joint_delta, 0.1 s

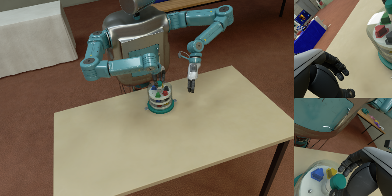R joints 102 26 -87 96 125 -75 -64, 411 -22 161, -1 1 -100, -66 75 1, 40, tips 15 19 124, 24 74 125, 7 74 125. L joints 116 50 -113 125 60 -50 57, 484 135 111, 0 0 -100, -85 53 0, 29, tips 15 -24 124, 24 -69 125, 7 -69 125. Torso joints 235. Base. Camera 1399 -414 941, -74 23 -64, 38 92 -10

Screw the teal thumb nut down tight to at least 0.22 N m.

R501495500496498492489501t500500501i500500500m500500500 L500500500500500501500501t500500500i500500500m500500500 B500500500
